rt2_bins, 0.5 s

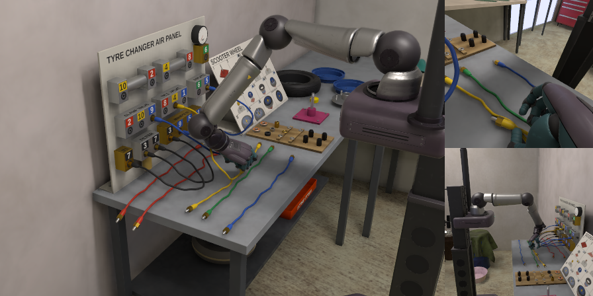R 491 22 838, 21 -44 -88, -92 -40 -1, 11, tips 17 28 106, 17 66 108, 6 43 74, -10 40 66, -21 39 59. Base. Camera -173 1310 1616, 44 -78 -45, -87 -50 1

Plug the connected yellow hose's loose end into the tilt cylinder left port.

0 130 123 121 129 129 125 224 128 128 128 128 128 128 128 128 128 128 128 128 128 128 128 128 128 128
